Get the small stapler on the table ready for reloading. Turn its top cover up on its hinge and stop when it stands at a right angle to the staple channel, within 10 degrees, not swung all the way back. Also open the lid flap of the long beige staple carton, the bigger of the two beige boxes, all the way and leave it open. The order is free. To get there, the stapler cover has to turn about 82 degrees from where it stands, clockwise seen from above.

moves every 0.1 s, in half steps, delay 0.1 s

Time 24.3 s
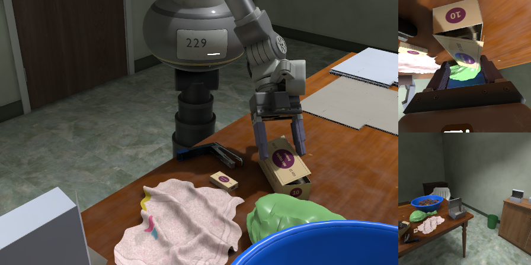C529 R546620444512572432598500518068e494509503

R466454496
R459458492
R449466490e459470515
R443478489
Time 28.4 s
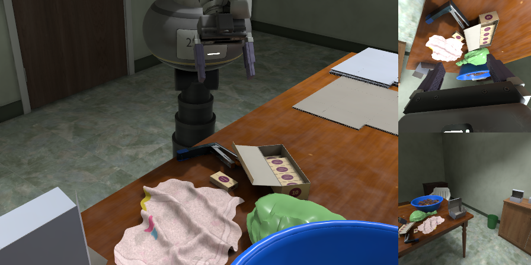C529 R517589470511577437598500518094e473471526

done
